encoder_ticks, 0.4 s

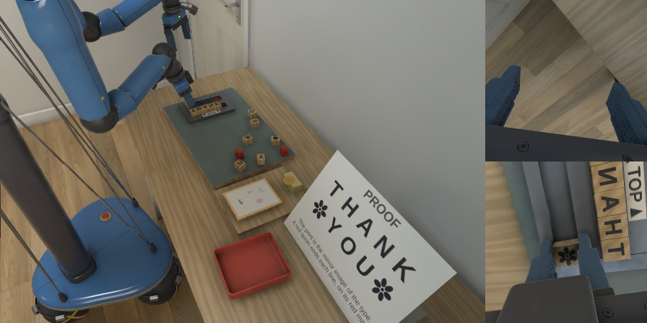R joints -22 -1 102 -8 -83 40, 476 -84 54, 33 -1 -94, -29 -95 -10, 27. L joints -7 29 82 2 -106 118, 612 143 160, 9 -4 -100, -93 -35 -7, 94. Torso joints 740. Camera -132 -1029 817, 49 52 -70, 73 -68 0
1792,2035,3211,1961,1100,2503,27,1967,2374,2984,2068,848,3394,94,740

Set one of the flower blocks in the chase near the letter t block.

1759,2056,3175,1911,1070,2524,0,1967,2373,2985,2068,847,3394,94,740
